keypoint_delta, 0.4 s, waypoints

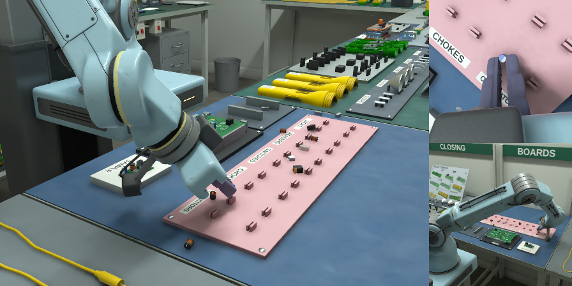R 13 289 554, 61 75 24, 29 7 -95, 6. Base. Camera 319, 0 38 92, 100 0 0

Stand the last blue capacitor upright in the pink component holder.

R499501500502501494498500505 B500500500
